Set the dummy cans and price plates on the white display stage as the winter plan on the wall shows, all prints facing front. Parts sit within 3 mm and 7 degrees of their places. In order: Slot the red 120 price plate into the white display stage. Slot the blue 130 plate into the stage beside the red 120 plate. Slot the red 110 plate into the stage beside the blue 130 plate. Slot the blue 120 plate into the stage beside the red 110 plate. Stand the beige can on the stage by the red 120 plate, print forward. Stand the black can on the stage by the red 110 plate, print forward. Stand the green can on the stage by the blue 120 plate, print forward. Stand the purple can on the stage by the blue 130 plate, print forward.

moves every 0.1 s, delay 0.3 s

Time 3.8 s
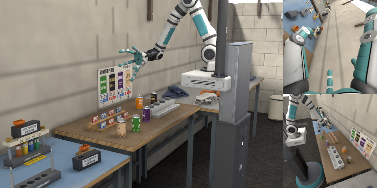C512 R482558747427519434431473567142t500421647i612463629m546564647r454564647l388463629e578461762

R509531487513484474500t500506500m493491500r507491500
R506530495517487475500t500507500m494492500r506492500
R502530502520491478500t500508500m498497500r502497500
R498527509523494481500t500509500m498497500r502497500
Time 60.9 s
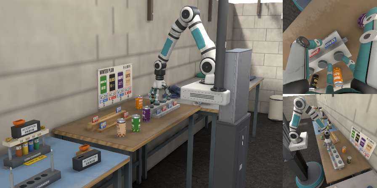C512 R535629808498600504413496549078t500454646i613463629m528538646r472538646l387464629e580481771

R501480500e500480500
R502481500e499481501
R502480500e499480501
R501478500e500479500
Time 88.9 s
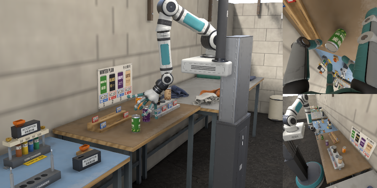C512 R503625723438578505492500400077t500453647i612464630m527538647r472538646l394466635e541474719

R489522499
R490524500
R493523500
R496517501
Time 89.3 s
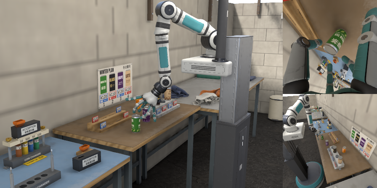C512 R500630722438578505492500400077t500453647i612464630m527538647r472538646l394466635e539478719

R499510501
R501504501
hold
hold
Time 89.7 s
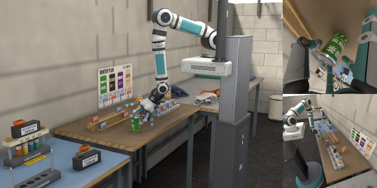C512 R496639722438578505492500400077t500453647i612464630m527538647r472538646l394466635e534488719

Rt500503500m499498500r501499500l493498494
Rt500506500m497496500r503496500
Rm497496500
Rt500506500m497496500r503496500
Rt500506500m497496500r503496500
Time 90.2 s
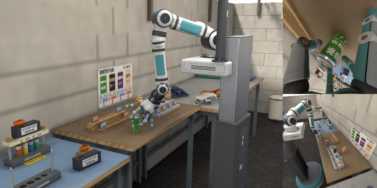C512 R496640722438578505492500400076t500455647i612464630m527537647r473537647l392465634e533489719

Rt500506500m497496500r503496500
Rt500506500m497496500r503496500
Rt500506500m497496500r503496500
Rt500506500m497496500r503496500
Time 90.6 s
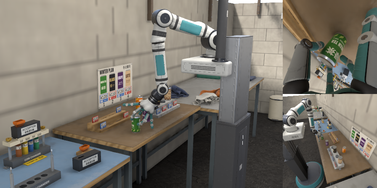C512 R496640722438578505492500400062t500462647i612464630m523532647r476533646l387464629e534489719

Rt500504500m499498500r503496500
Rt500503499m499498499r501499500
Rt500507497i499500501m496494498r503496498l501500501
Rt500512494i496501503m494491496r505492496l504501504
Rt500515493i493502506m492488495r507490495l507502506
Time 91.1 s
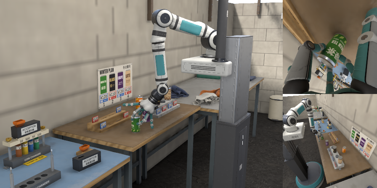C512 R496640722438578505492500400053t500468648i612464630m521529647r479529647l387464629e534489719

R501498500t500514494l507502506
R501495500i494502505l506502505
R501490501i494502505l506502505
R502482505500501501500i494502505l506502505
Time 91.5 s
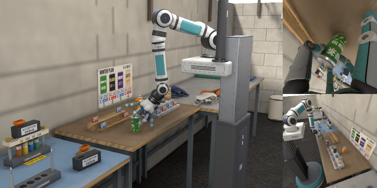C512 R496640722438578505492500400051t500470646i608465634m520529647r480528646l392465633e534489719

R504475510500502500500i494502504
R506467517500503500500i497501502
R508462526500505500500
R510461535500508500500i498501501
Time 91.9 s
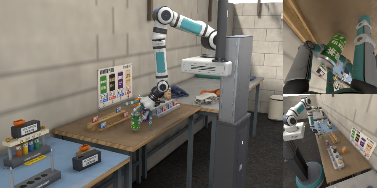C512 R497634723437578505491500400050t500470646i601467639m520529647r480528646l398467639e535485720

R512463543500509500500
R513469549500510501500
R515476553501511501500i497501502
R516484556501512500500
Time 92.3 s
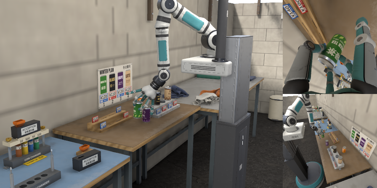C512 R500618736439578511482500402050t500470646i598468641m520529647r480528646l400468640e541470729

R516491559500513500500
R517496561500513500500
R517499562501513500500
R517501561501513500500
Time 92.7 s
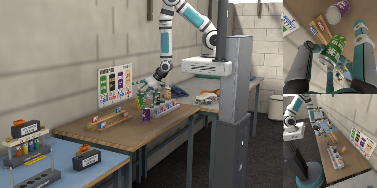C512 R506609760441578521466500406050t500470646i595469643m520529647r480528646l400468640e548459745

R516504560500514500500
R516506558500513500500
R516509555501512500500
R513511546501510500500
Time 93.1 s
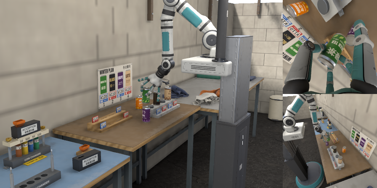C512 R513610788446578532448500414050t500470646i594470643m520529647r480528646l400468640e551459764

R510513535500508500500
R507513523500505500500
R505511513501503500500
R503507506t500513495m494488495r505490497
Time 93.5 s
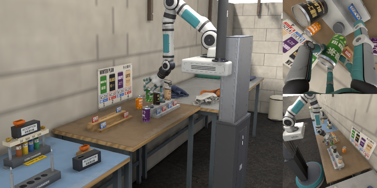C512 R519614810452578541435500424050t500470646i594470643m520529647r480528646l400468640e554463780

R502504501
R501502499
hold
hold
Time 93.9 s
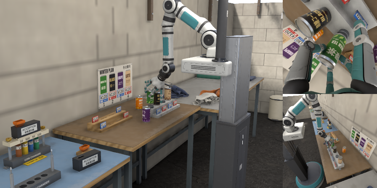C512 R520619816454578543432500427050t500469647i594470643m520528647r480528646l400468640e554468786

hold
R502501501499499500500
R502503501
R502506501498498500500
R501509500498497500500
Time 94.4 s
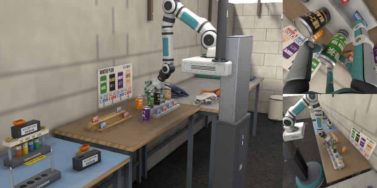C512 R520619815454578543432500427050t500469647i594470643m520528646r480528646l400468640e553469786

R502510501
R502510500
R501507500
R501504500
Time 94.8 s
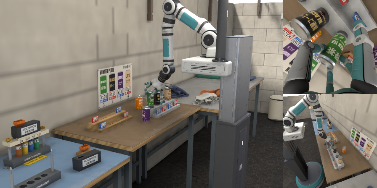C512 R520622816453579540434499425050t500469647i594470643m520528646r480528646l400468640e553471789

hold
R501500500
hold
hold
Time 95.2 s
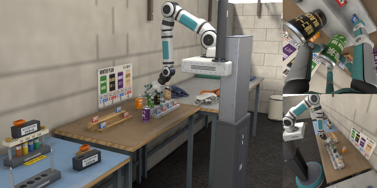C512 R520626816453579539434499425050t500469647i594470643m520528646r480528646l400468640e552474790

R502500500t500510496m495491497r504493497
Rt500503499m498497499r501498499
Rt500499500m501500500r500501500
R501500500m501500500
Rt500499500m501501500r500501500
R501498500r499501500
R501495500t500497500m502503500r498502500
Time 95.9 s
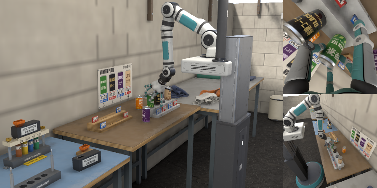C512 R521626816453579539434499424053t500468647i594470643m521529647r480529646l400468640e552475790

R501491500t500491500i506498496m504505500r496505500l496499497
R501485499500499500500t500489500i510497493m505507500r494507500l493498495
R501480497500498500500t500489500i514495490m506508500r494508500
R502478491500494500500i513496490m504505500r496505500l493498494
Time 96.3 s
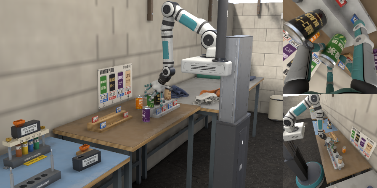C512 R521625816453579539434499425057t500466647i594470643m522531647r478530647l400468640e552474790

R502479484500489500500i509497492m502502500l494498495
R503484474500483500500i505498495l494498494
R503490465500477500500i503499497
R503497458500472501500l498499498
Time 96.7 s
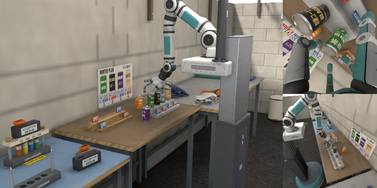C512 R521617813451579536440499420078t500454647i609465633m528538647r473538647l393466634e556467787

R503503453500469501500
R502508455500470501500l498499498
R500511460500473501500i504499496l498499498
R499514469500479500500
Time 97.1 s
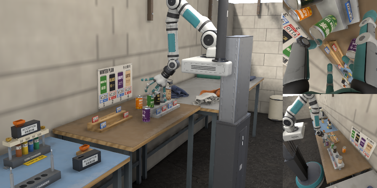C512 R521614796441579517472499404078t500453647i610464632m528538647r472538647l390465632e559462785

R497515478500486500500l498499498
R496514488500492501500
R497513495500496501500
R498509498
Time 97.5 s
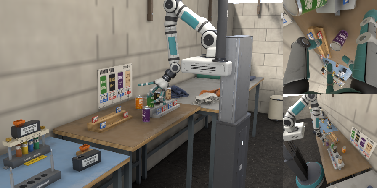C512 R521619780439579495508500400078t500453647i611464631m528538647r472538647l388464630e555467786

R499505500
R501502500
hold
hold
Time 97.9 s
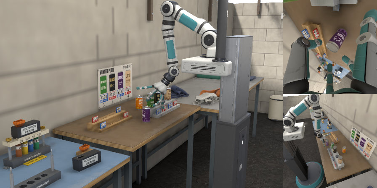C512 R519624777438578492513500401078t500453647i611464631m528538647r472538647l387463629e550473787

R499504499
R497509498
R494516496
R492522494
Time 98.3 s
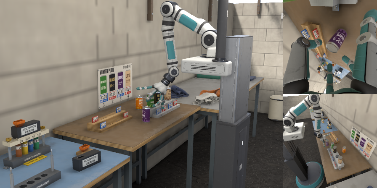C512 R519625777438578492513500401078t500453647i611464631m528538647r472538647l387463629e550474787

R492524495
R494523497
R497517500
R499510501
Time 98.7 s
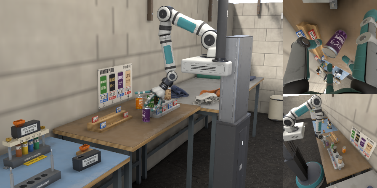C512 R515633775438578492513500401078t500453647i611464631m528538647r472538647l387463629e545482787

hold
hold
hold
Rt500505500i502499498m497497500r502497500
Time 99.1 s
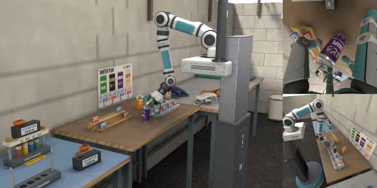C512 R513640775438578492513500401078t500453647i611464631m528538647r472538647l387463629e541490787

Rt500506500m496496500r503496500
Rt500506500m496496500r503496500
Rt500506500m497495500r503496500
Rt500506500m497495500r503496500
Rt500506500m497495500r503496500
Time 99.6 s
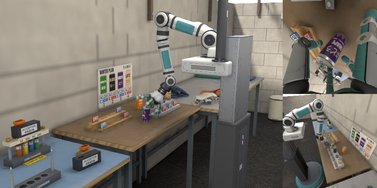C512 R513640775438578492513500401073t500457647i611464631m526536647r474536647l387463629e540490787

Rt500506500m497495500r503496500
Rt500506500m497496500r503496500
Rt500506500m496496500r503496500
Rt500501499m499499499r503496500
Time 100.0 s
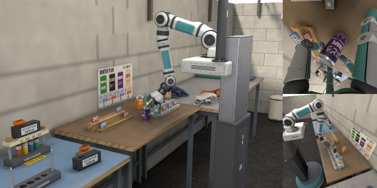C512 R513640775438578492513500401060t500464647i611464631m523531647r477532647l387463629e540490787

Rt500505498m498496498r502497499
Rt500510496i499500501m495493497r504494497l502501502
Rt500515494i496501504m493490496r506491496l506502505
Rt500515494i493502506m493489496r507491496l507503507
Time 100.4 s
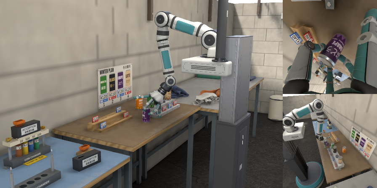C512 R513640775438578492513500401053t500468648i611464631m520528647r479529647l387463629e540490787

R501497500i493503506r507490496l506502505
R501494500i494502505l506502505
R501487500i495502504l506502505
R501477501i496501503r506490496l506502504
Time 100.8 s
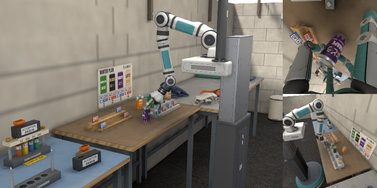C512 R513640775438578492513500401051t500469647i608465634m520528646r480528646l392465634e540490787

R501467502
R500457503499501500500
R499449505m493488495l504501502
R499444507500501500500l506502503
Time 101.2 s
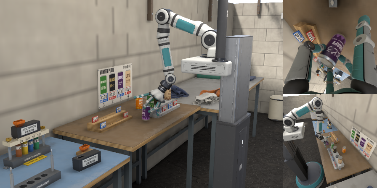C512 R513634775438578492513500401050t500469647i602467639m520528647r480528646l399467639e542484785

R501445512500503500500
R502452519500506500500l506502503
R504462528500509500500l505502503
R507472538500512500500
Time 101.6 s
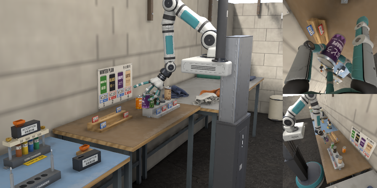C512 R512613777438579493512500401050t500469647i600467640m520528647r480528646l404469642e555462779

R509483547500515500500
R511492554500518500500
R514497558500519500500
R516499559500520500500
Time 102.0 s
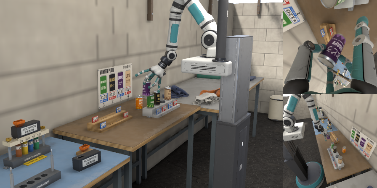C512 R514596789438579501498500400050t500469647i600467640m520528647r480528646l410471645e572447775

R518500559501521500500
R520500558501521500500
R522499557501521500500
R524500556501521500500
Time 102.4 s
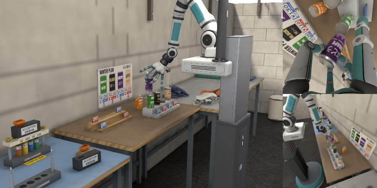C512 R519594814441579518471499404050t500469647i600467640m520528647r480528646l411471646e578447781

R525505551500520500500
R524512543500518500500
R524521533501515500500
R523529523501511499500
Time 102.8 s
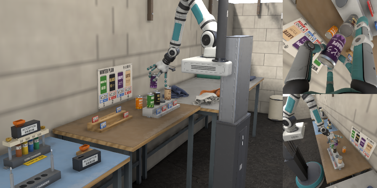C512 R529594840449579535442500418050t500469647i600467640m520528647r480528646l411471646e581450788

R520534512501508499500
R515536504
R511532499500502500500
R507524498
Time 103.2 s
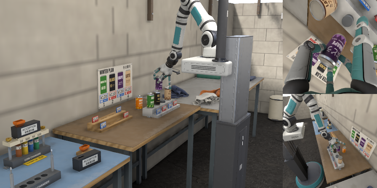C512 R539603856458579546426499433050t500469647i600467640m520528647r480528646l411471646e581457799

R504516498
R502509498
R501503499
hold
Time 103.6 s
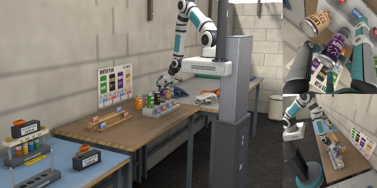C512 R544617857461579547423500436050t500469647i600467640m520528647r480528646l411471646e579468808

hold
R501501499
R502503500499498499500
R502506500498497499500m494487495
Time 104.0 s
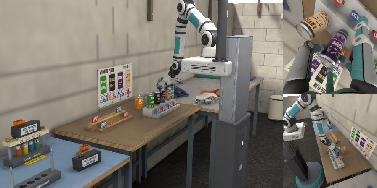C512 R544619857461579548423500436050t500469647i600467640m520528647r480528646l411471646e578470809

R503509500497498499500
R502510500
R501509500499499500500
R501507499
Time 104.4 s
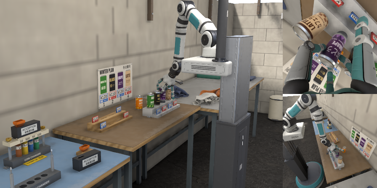C512 R545622857460580545425499434050t500469647i600467640m520527647r480528646l411471646e579471810

R501504500
hold
R501500499
hold
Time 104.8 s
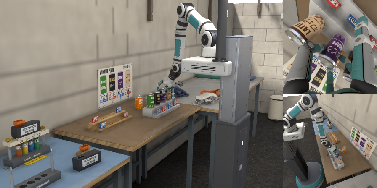C512 R545626857460581543425498434050t500469647i600467640m520527647r481528646l411471646e579475813

hold
R500501499t500507498m497494498r502495498
Rt500501500m500500501r500499500
Rt500499500m501500500r500501500
Rm501500500
R501500500t500499499m501500499r500501499
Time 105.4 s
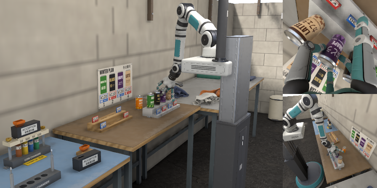C512 R545626857460581543425499434051t500469647i600467640m520528647r480529646l411471646e578475813

R501498500m501501500r499501500
R501495499t500495500i501500499m503504500r497504500l498499499
R502491499t500489500i506498495m505508500r495506501l488496493
R503485498t500488500i505498496m506509500r493508500l487496492
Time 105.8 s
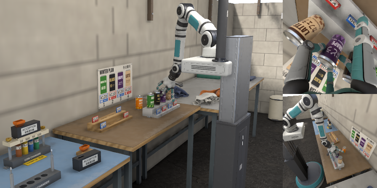C512 R545626857460581543425498434054t500467647i600467640m521529647r479530646l411471646e578475813

R505479497t500490500i512496490r494507500l487496492
R509472494t500495500m502503500r497504500l488496491
R513466492r499501500l489496491
R516463490i507498494l492497493
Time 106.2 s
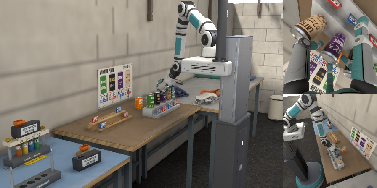C512 R545622856460581543425499434073t500456647i601467639m526536647r474536647l401468640e579472811

R518463490i504499496
R518468490i504499496l497499498
R516474491i503499497
R512482493i502499498
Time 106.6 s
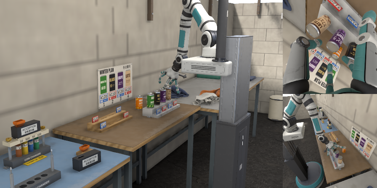C512 R551607853460581543425499434078t500453647i610464632m527538647r472539647l389464631e586459804

R508489495
R504495497i504499496
Rl498499498
hold
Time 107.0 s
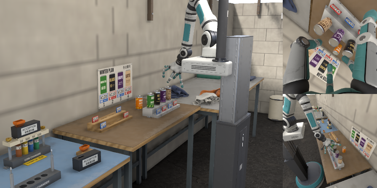C512 R557597850460581543425499433078t500453647i610464632m527538647r472539647l388464630e593449795

hold
Rl500500499
hold
hold
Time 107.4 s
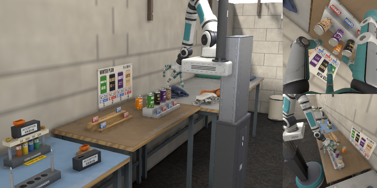C512 R558596849460581543425498434078t500453647i611464631m527538647r472539647l387463629e594448793

hold
Rl499500500
Rl500500501
Rl500500501
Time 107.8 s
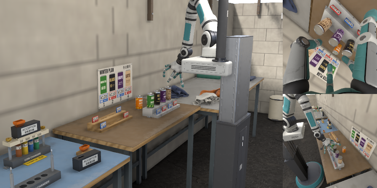C512 R558596849460581543425498434078t500453647i611464631m527538647r472539647l388463629e594448793

hold
hold
hold
Rl499500499
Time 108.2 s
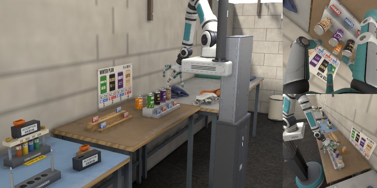C512 R558596849460581543425498434078t500453647i611464631m527538647r472539647l387463629e594448793

hold
hold
hold
Rl498499498
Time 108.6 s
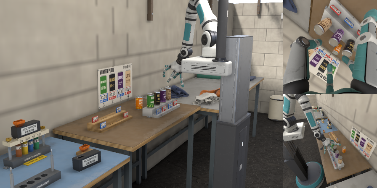C512 R558596849460581543425498434078t500453647i611464631m527538647r472539647l388464630e594448793

hold
hold
Rl499500499
hold
hold
hold
Rl498499498
hold
hold
Rl499500499
done
